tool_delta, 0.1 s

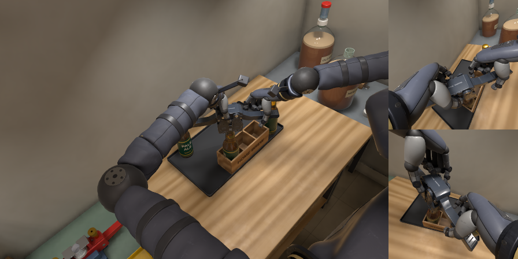R 111 695 655, -31 93 -19, -57 -2 82, 38, tips 15 10 124, 15 83 125, 6 43 75, -10 40 66, -22 39 59. L 22 643 645, 27 96 2, 8 0 -100, 39, tips 15 -10 124, 15 -84 126, 6 -44 74, -10 -41 66, -22 -39 59. Camera 944, -10 74 67, 99 13 0

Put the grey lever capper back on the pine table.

R501500496500500500500t500500500i500499500m500500500r500500500l500500499 L501500496500500500499t500500500i500500500m500500499r500500500l500500500
